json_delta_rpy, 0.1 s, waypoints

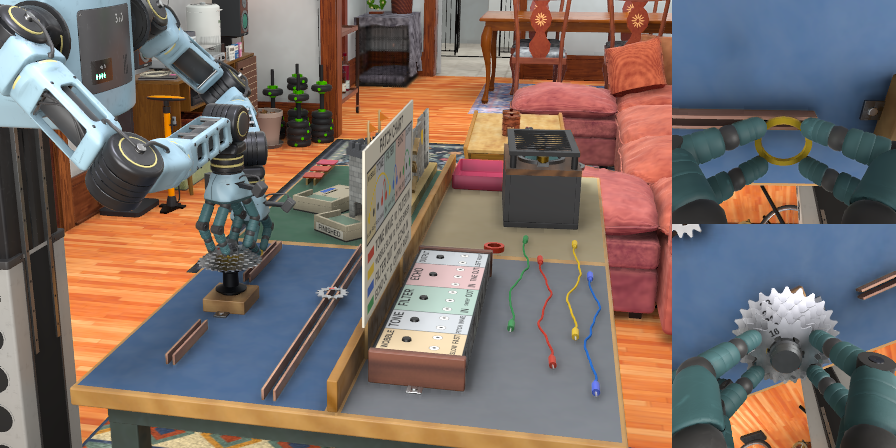R 329 10 941, 0 0 -100, -42 -91 0, 40, tips 19 -27 131, 19 30 132, -19 30 131, -19 -27 131. L 319 162 862, 0 1 -100, 0 -100 -1, 24, tips 19 20 109, 19 -20 109, -19 -21 109, -19 20 109. Base. Camera 899 -1581 1482, -22 93 -29, 97 23 -1

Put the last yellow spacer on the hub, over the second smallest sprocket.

{"right": {"position": {"x": 0.2, "y": -0.7, "z": 3.8}, "grip": 0.46, "thumb": {"thumb_x": -1.0, "thumb_y": -10.0, "thumb_z": 0.0}, "index": {"index_x": 0.0, "index_y": 7.0, "index_z": 0.0}, "middle": {"middle_x": 0.0, "middle_y": 8.0, "middle_z": 0.0}, "ring": {"ring_x": 0.0, "ring_y": -10.0, "ring_z": 0.0}}, "left": {"position": {"x": 0.1, "y": 0.6, "z": 0.2}, "rotation": {"roll": -0.6, "pitch": 0.2, "yaw": -0.4}, "grip": 0.08, "thumb": {"thumb_x": 0.0, "thumb_y": -4.9, "thumb_z": -2.7}, "index": {"index_x": 0.0, "index_y": 6.9, "index_z": -4.1}, "middle": {"middle_x": 0.0, "middle_y": 6.1, "middle_z": -3.6}, "ring": {"ring_x": 0.0, "ring_y": -6.1, "ring_z": -2.9}}, "base": {"forward": -0.1, "left": 0.2, "turn_left": 0.0}}
